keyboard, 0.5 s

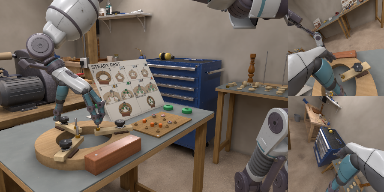R 533 -200 1516, 0 100 0, -5 0 100, 119, tips 21 -14 152, 30 130 154, 6 130 155. L -222 250 710, -1 100 1, -99 -1 12, 119, tips 22 14 152, 34 -130 154, 9 -130 155. Base. Camera 373, 0 24 97, 100 0 0

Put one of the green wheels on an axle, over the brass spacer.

L> d10 r6 w13 x26 thumb -1 -19 1 index 0 14 1 middle 0 14 0
